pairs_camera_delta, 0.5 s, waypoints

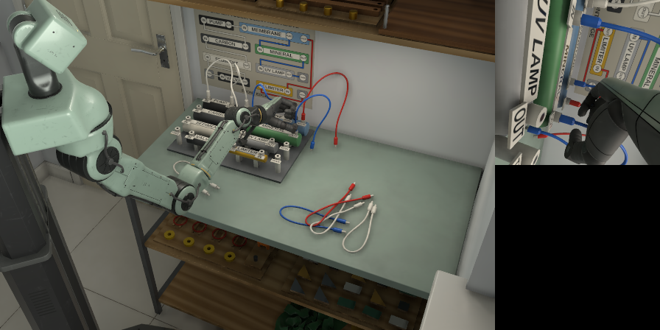R 180 -150 1913, 92 33 22, 7 -68 73, 15, tips 22 32 129, 23 81 130, 7 52 89, -13 48 80. Base. Camera 1249, -4 -76 -65

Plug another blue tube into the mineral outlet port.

position x=-11 y=-1 z=-1 rotation rx=-0.1 ry=+0.1 rz=+0.0 grip=-1 thumb thumb_x=+0 thumb_y=+0 thumb_z=+0 index index_x=+0 index_y=+0 index_z=+0 middle middle_x=+0 middle_y=+0 middle_z=+0 ring ring_x=+0 ring_y=+0 ring_z=+0
